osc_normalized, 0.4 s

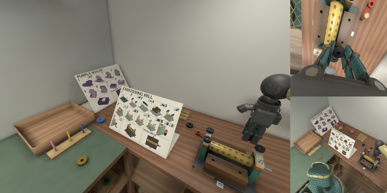R 703 -113 196, 1 1 -100, 100 -4 1, 30. Base. Camera 127 49 598, 74 48 -47, 55 -84 0

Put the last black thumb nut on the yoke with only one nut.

[-0.357, -0.318, -0.012, 0.009, 0.000, 0.036, 0.61, 0.000, 0.000, 0.000]
